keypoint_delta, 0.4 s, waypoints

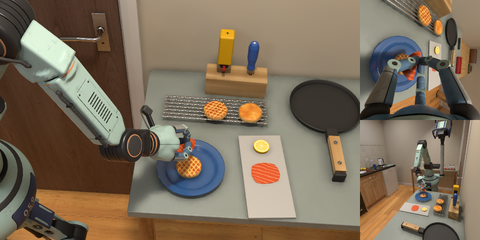R 17 927 710, 56 64 53, 83 -40 -40, 0, tips 0 -9 146, 4 1 143, -6 6 145. Base. Camera 1039, 0 76 65, 100 0 0

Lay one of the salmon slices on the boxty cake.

R489525505495500505495500507t500509496i493497496m509492494
